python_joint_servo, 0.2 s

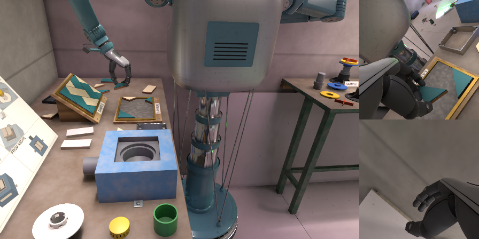R joints 43 82 -60 138 -143 63 -113, 369 -310 212, 0 0 -100, 100 -1 0, 32, tips 15 23 124, 24 70 125, 7 70 126. L joints 39 116 -102 129 -56 40 49, 49 391 138, 0 1 -100, 25 97 1, 21, tips 16 -24 124, 24 -72 126, 6 -50 124. Torso joints 439. Base. Camera -956 294 490, 87 -14 -47, -14 -99 5
right.servo_j([0.743, 1.439, -1.055, 2.417, -2.499, 1.101, -1.969])
right.gripper.move(0.032)
right.move_thumb(0.015, 0.023, 0.124)
right.move_index(0.024, 0.070, 0.125)
right.move_middle(0.007, 0.070, 0.126)
left.servo_j([0.685, 2.029, -1.782, 2.256, -0.981, 0.702, 0.860])
left.gripper.move(0.021)
left.move_thumb(0.016, -0.024, 0.124)
left.move_index(0.024, -0.072, 0.126)
left.move_middle(0.006, -0.050, 0.124)
torso.move(0.439)
base.move(0.000, 0.000, 0.000)

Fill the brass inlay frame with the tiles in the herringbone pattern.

left.servo_j([0.611, 1.932, -1.862, 2.367, -1.014, 0.351, 1.071])
left.gripper.move(0.007)
left.move_thumb(0.016, -0.037, 0.121)
left.move_index(0.022, -0.061, 0.123)
left.move_middle(0.006, -0.049, 0.124)
